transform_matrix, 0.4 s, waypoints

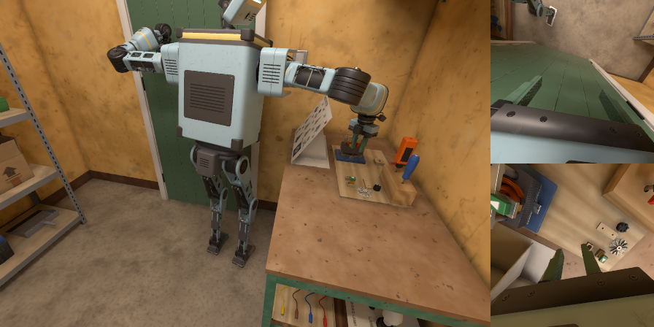R 112 -616 140, 1 0 -100, -56 -83 0, 34. L 191 515 368, 1 0 -100, -26 96 0, 110. Base. Camera -931 -560 602, 77 37 -52, 45 -90 1
right matrix: 0.828 -0.561 0.005 0.112 -0.561 -0.828 0.001 -0.616 0.004 -0.004 -1.000 0.140; gripper: 0.034
left matrix: -0.965 -0.263 0.012 0.191 -0.263 0.965 0.002 0.515 -0.012 -0.001 -1.000 0.368; gripper: 0.110
base: 0.000 0.000 0.000

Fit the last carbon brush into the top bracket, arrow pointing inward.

right matrix: 0.342 -0.940 0.004 0.014 -0.940 -0.342 0.001 -0.625 0.000 -0.004 -1.000 0.106
left matrix: -0.965 -0.263 0.011 0.191 -0.263 0.965 0.002 0.515 -0.011 -0.001 -1.000 0.368
